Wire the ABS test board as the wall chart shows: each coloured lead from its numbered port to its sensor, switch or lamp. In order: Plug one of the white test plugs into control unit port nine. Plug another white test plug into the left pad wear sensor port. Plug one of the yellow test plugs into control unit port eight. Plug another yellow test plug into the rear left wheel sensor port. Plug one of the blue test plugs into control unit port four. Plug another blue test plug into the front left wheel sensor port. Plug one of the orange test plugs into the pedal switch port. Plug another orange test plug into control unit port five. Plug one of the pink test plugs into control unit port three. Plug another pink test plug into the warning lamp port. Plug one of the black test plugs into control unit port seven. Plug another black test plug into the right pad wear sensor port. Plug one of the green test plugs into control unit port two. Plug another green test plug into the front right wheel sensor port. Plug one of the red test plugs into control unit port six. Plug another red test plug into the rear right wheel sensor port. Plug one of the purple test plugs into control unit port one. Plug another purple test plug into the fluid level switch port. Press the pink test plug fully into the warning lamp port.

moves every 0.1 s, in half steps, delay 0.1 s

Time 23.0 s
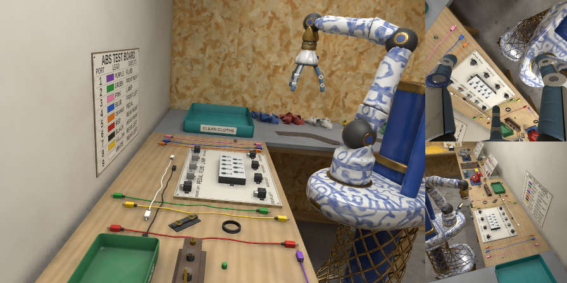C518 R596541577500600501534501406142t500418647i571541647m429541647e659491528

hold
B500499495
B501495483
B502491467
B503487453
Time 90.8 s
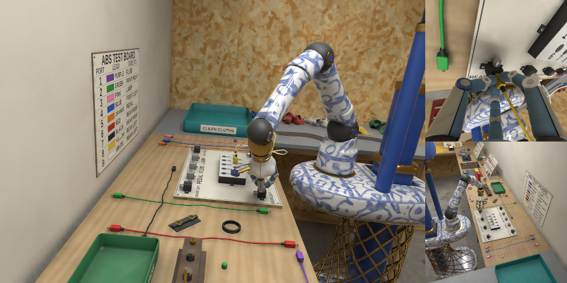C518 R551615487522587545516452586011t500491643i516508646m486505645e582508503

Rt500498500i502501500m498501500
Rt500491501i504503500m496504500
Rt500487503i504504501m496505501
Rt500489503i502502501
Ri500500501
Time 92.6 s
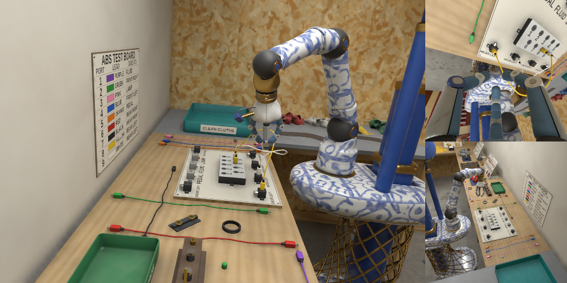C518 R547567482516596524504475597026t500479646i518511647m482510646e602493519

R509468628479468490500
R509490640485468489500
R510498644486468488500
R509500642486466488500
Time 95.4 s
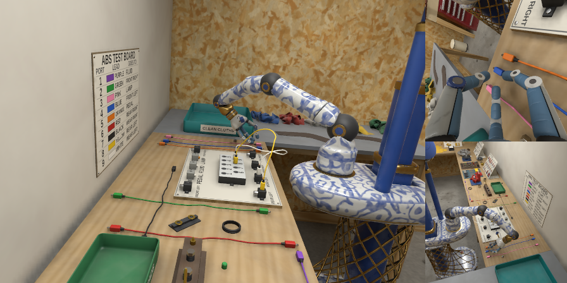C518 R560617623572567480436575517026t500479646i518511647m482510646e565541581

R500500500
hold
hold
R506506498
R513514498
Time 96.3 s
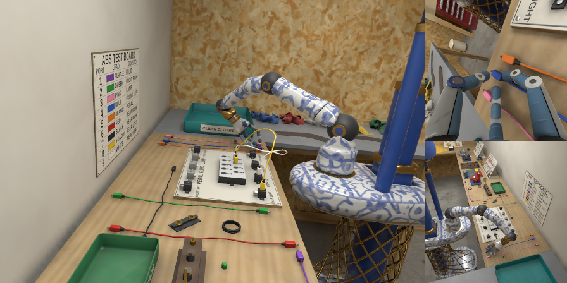C518 R566624622572567481435574518026t500479646i518511647m482510646e566540581

R517514496
R510508498
hold
Rm499501501
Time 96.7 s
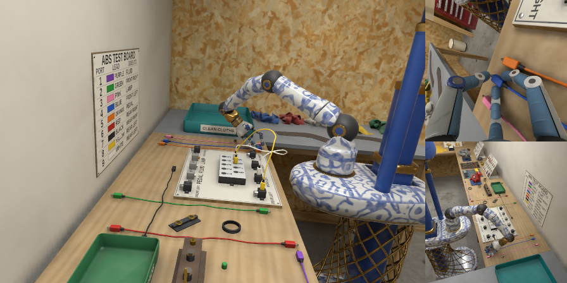C518 R567625621572567481435574518024t500479646i518509646m482509646e566538581

Ri501503501m499502501
hold
Rt500502500i498501501m501501501
Rt500505500i496499501m503499501
Rm504499500
Rt500505500i495499500m504498500
Rt500505500i494498500m505498500
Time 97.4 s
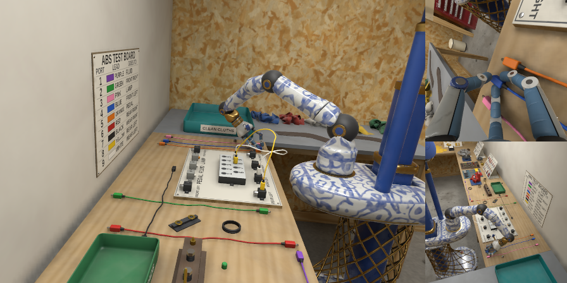C518 R568625621572567481435574518017t500484646i515507647m485508647e566538581

Rt500505500i499501499m500501500
Rt500505500i499501499
Rt500504498i491496496m509497496
Rt500510493i480490489m519491489
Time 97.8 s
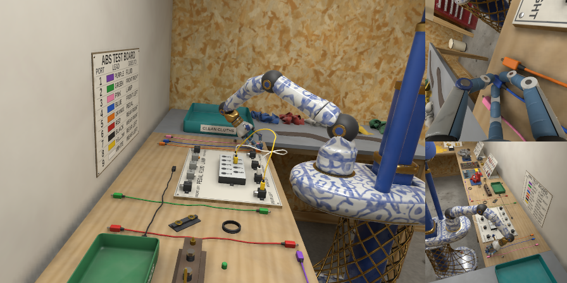C518 R568625621572567481435574518012t500490646i514507647m485507647e566538581

Rt500517488i472485481m528485481
Rt500518488i471486478m529485479
Rt500515491i471487479m529487479
hold
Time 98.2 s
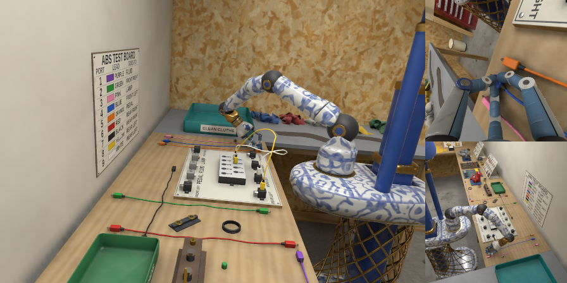C518 R568625621572567481435574518006t500493643i511504646m486504646e566539581

Rm530488479
hold
R500496500i471488479
R500478500
R500454500500498503500
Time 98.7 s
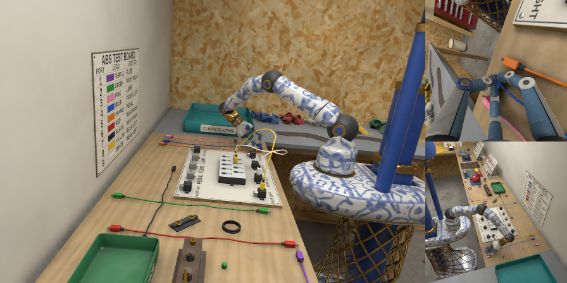C518 R567623621572567481435574518006t500493643i511504646m486504646e566537580

R498430494498496511500
R495412486496494525500t500513492
R492396479494488543500
R486386469493482556500
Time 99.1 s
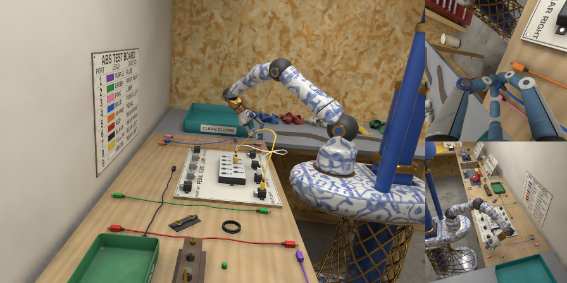C518 R566606619558579483421560512006t500493643i511504646m486504646e576518574

R472398446489474561500
R459420426483464560500i470489478m531489478
R442452406480458548500
R431480394477454538500
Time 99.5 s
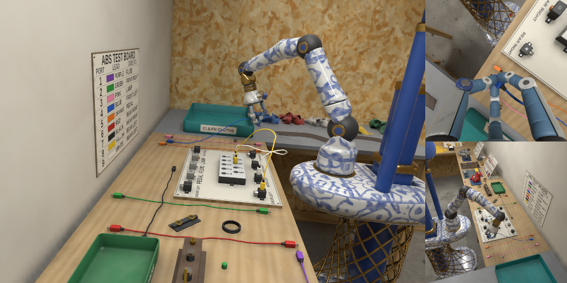C518 R556589603525596484404523485006t500493643i511504646m486505646e595499561

R424494387480452534500
R426500386481452533500
R427500385484450533500t500512493
R427500385485450535500
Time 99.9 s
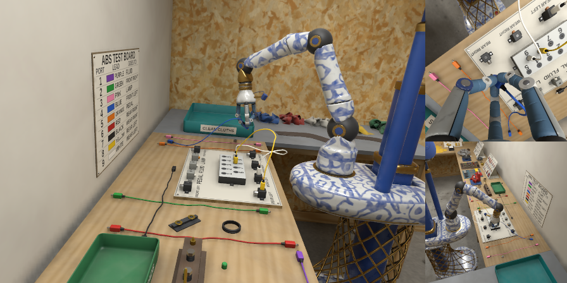C518 R540588579508597478414496449006t500493643i511504646m486505646e599495554

R426502383486452536500
R430504388485454537500
R442512409473460541500
R458524436459470543500t500511493i470489477m532489477
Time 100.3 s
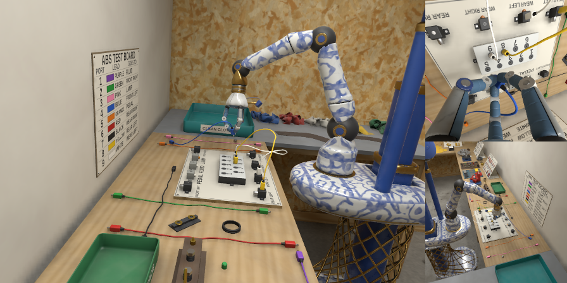C518 R525589555491594466441468426006t500493643i511504646m486504646e599494552

R478550472456484535500
R491574494462494522500
R497578502476500512500
R500568503
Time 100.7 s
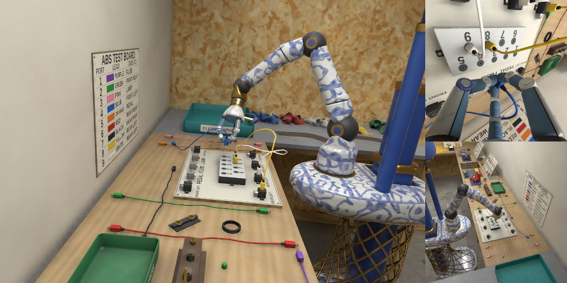C518 R522602551479579443454440434006t500493643i511504646m486504646e594500564

R502550499t499510494i469489477m533489477
R500532500500500500500
R501514502
R500504500
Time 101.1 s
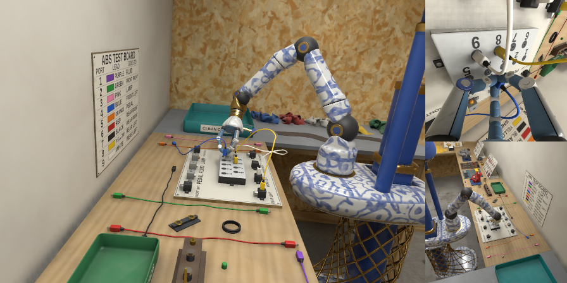C518 R522609551479579442454440435006t500493643i511504646m486504646e591504567

hold
R500500500
Rt499509495m533490476
hold
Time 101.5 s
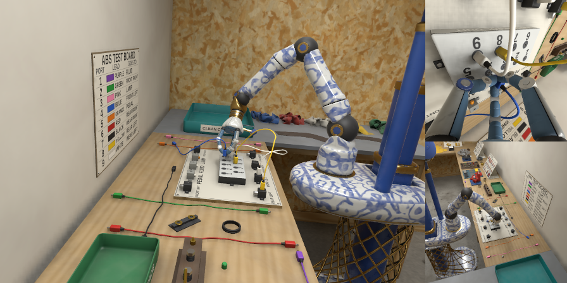C518 R522610551479579442454440435006t500493643i511504646m486504646e591504567

hold
R499500498502500503500
R499500498503500505500
R500504500
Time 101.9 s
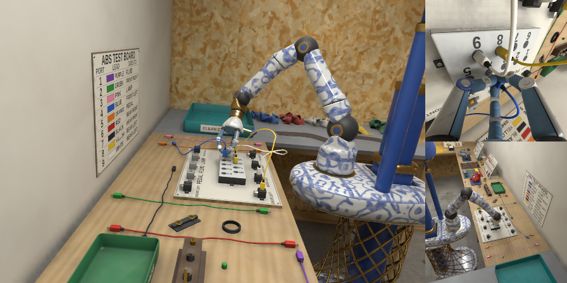C518 R522610551477579443455440434006t500493643i511504646m487505646e591503567

R500510500501500502500t499509496i468489476
R500512500
R500512500
R500516500
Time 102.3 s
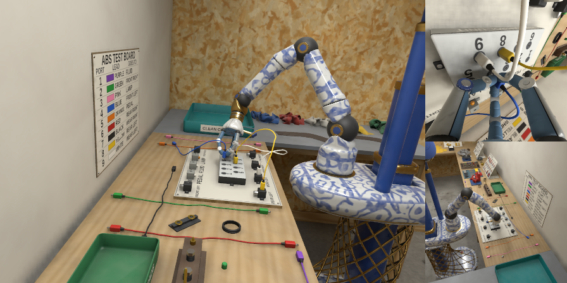C518 R522612551477579443456440434006t500493644i511504646m486505646e590504568

R500520500
R500522500
R499524498t499507496
R499520498
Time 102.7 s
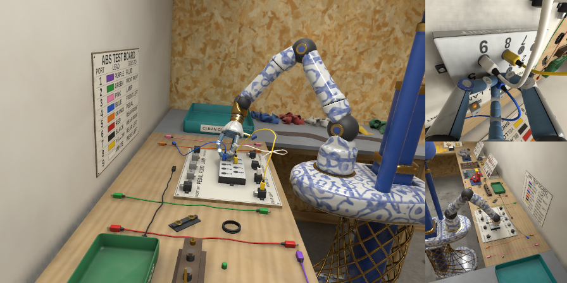C518 R522615551477579443456439434005t500495643i511506646m487507646e589505569

Rt500513490i472485479m528485479
R499506498t500513491
R499500498
R499498498m529485480
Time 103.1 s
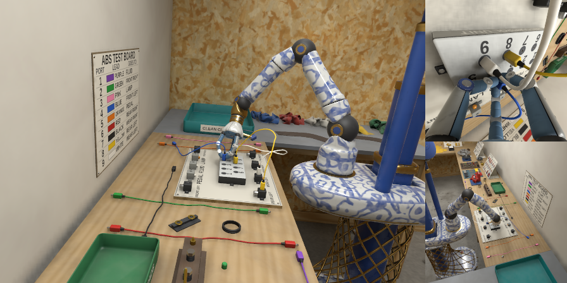C518 R522615551477579443456439434005t500496642i511505646m486506646e589505569

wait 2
Rt500510494i478489486m522489486
Rt500503498i492496496m508496496
Rt500499500i500501500m500501500
Rt500499500i501501500m499501500
Rt500498500i501501500m499501500
Rt500498500i501501499m499501499
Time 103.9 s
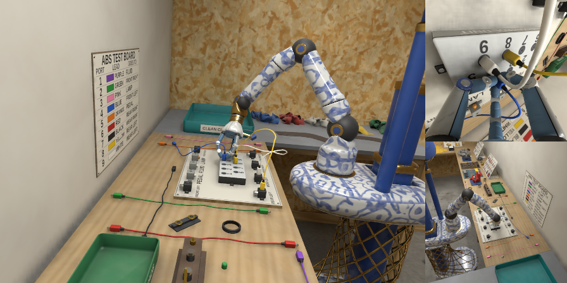C518 R522615551477579443456440434010t500493643i514506646m484507646e589505569

Rt500492501i505503500m496503500
Rt500488503i506505500m495504500
Ri504504500m496504500
Rt500492503m500501500
Rt500491503i500501500
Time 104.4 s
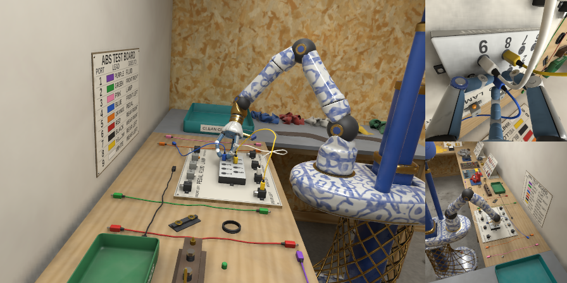C518 R522614551477579443456440434023t500486644i519510646m480511646e589505569

Rt500490504
R501496502502500499500t500488504
R505478511508500497500t500487505
R508460519514500493500t500488504
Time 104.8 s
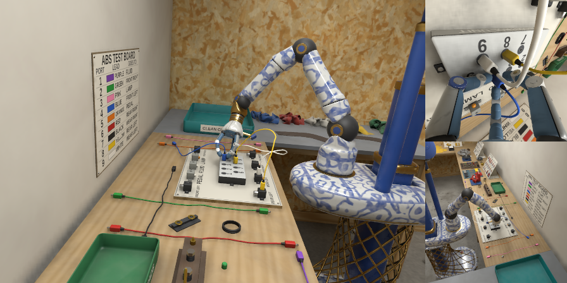C518 R522612552478581445455442432027t500477647i518511646m481510646e591504567

R509442520528500488500t500496502
R507428517543500482500t500504499
R508416511556500476500t500506498
R501410512562498474500
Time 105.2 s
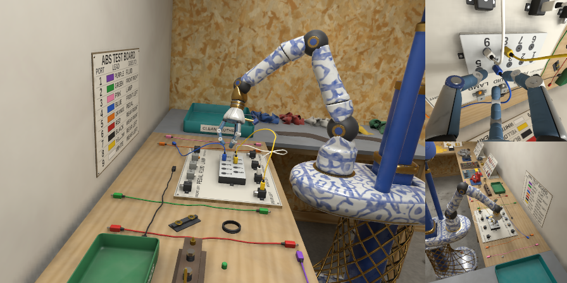C518 R525598556489595471450470419028t500476647i518511646m481510646e597495552

R480410521558490479500
R460420533552480481500
R435464547551468479500
R416512558553458475500
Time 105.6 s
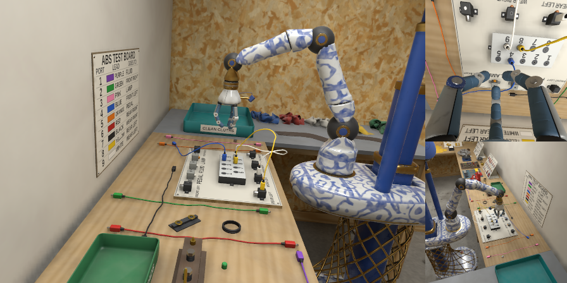C518 R517583564504599511461511409027t500478646i518511646m481510646e591496545

R403534567555452471500
R401534571554450472500
R399528575550448477500
R393522581545446481500
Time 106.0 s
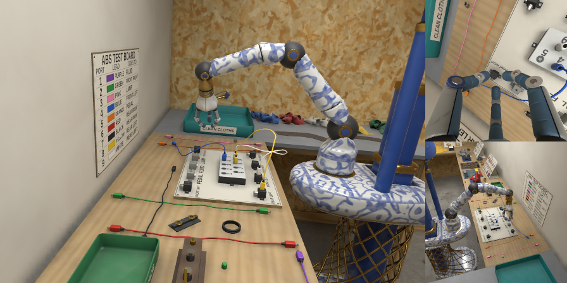C518 R496589581512586549501549413027t500478646i518511646m481510646e567514543

R390516584542446483500
R393516581541446489500
R409530573531444505500
R430548561518444522500
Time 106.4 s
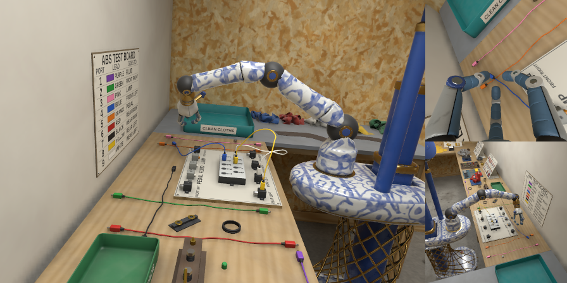C518 R473594598493570571535568436027t500478646i518511646m481510646e556529544

R463568541503452532500
R485584520492464535500
R495582511490480524500
R497570509
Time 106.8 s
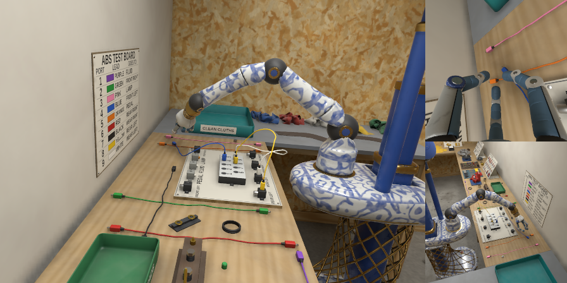C518 R467610604462567564536575444027t500478646i518511646m481510646e559526546

R495550511
R496532505
R500516503
hold
